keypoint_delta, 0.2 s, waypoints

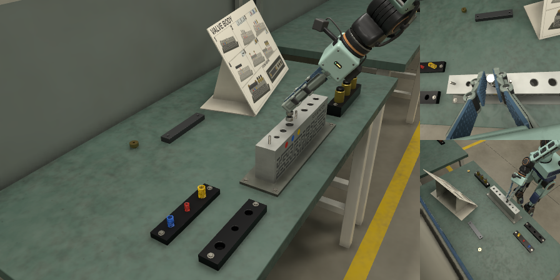R 174 407 855, -59 77 25, 38 -2 93, 16. Base. Camera 1410, -3 51 86, 100 5 0

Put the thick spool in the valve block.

R502502502504500511497500493 B500500500
